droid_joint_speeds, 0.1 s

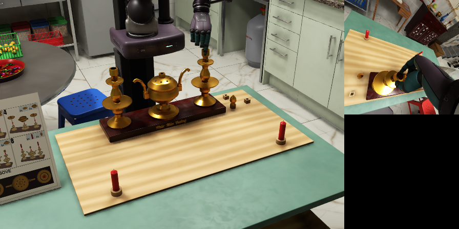R joints 28 10 66 126 -61 49 104, 414 130 262, 0 0 -100, 90 -44 0, 15, tips 15 25 125, 15 66 125, 6 45 69, -10 42 62, -21 40 56. Torso joints 729. Base. Camera 1680 -517 809, -80 32 -50, 38 92 -3

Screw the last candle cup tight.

[0.00, 0.00, 0.00, 0.00, 0.00, 0.00, 0.00, 0.79, -0.025, -0.002, -0.004, 0.028, 0.001, -0.004, 0.000, 0.000, 0.000, 0.000, 0.000, 0.000, 0.000, 0.000, 0.000, 0.000, 0.000, 0.000, 0.00]
